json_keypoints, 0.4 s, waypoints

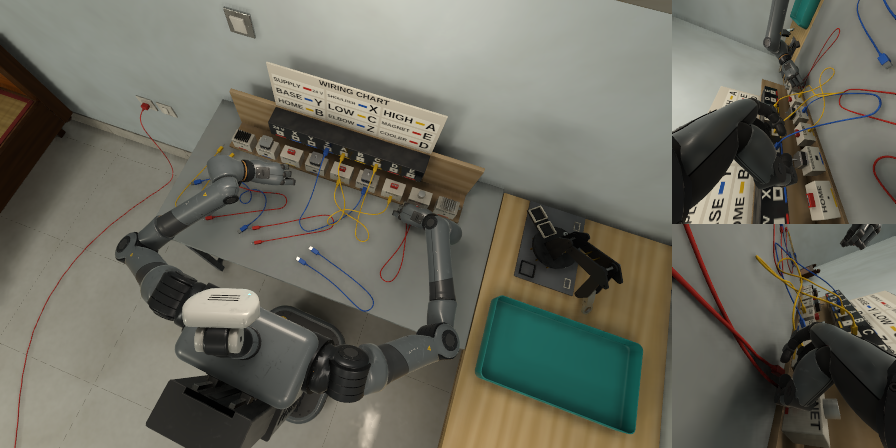R 659 -219 817, 52 17 -84, -9 99 14, 7, tips 15 30 106, 25 64 109, 6 44 74, -13 40 67. L 532 198 1008, 54 0 -84, -23 96 -15, 15, tips 18 -24 108, 26 -68 109, 6 -43 74, -13 -40 66. Base. Camera 95 -193 2108, 31 14 -94, 41 -91 0
{"right": {"points": [596.6, -239.4, 917.5, 660.4, -232.7, 815.1, 658.0, -205.9, 819.1], "thumb": [15.4, 29.9, 105.6], "index": [25.5, 63.5, 109.4], "middle": [5.6, 43.7, 74.4], "ring": [-13.1, 40.2, 66.5]}, "left": {"points": [467.5, 198.0, 1108.8, 528.4, 214.5, 1005.2, 536.4, 180.6, 1010.5], "thumb": [17.7, -24.1, 107.7], "index": [25.9, -68.4, 108.6], "middle": [5.6, -43.5, 74.4], "ring": [-13.1, -40.3, 66.4]}, "base": [0.0, 0.0, 0.000]}

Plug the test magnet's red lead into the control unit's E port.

{"right": {"points": [599.5, -239.9, 904.0, 661.6, -229.6, 801.3, 659.7, -208.6, 804.5], "thumb": [17.3, 32.1, 107.4], "index": [24.6, 54.5, 108.9], "middle": [5.6, 44.0, 74.1], "ring": [-13.1, 40.2, 66.7]}, "left": {"points": [470.8, 197.7, 1107.0, 531.3, 214.4, 1003.2, 539.4, 180.3, 1008.5], "thumb": [17.3, -23.6, 108.0], "middle": [5.6, -43.4, 74.4], "ring": [-13.3, -40.4, 65.9]}, "base": [0.2, 0.0, 0.001]}
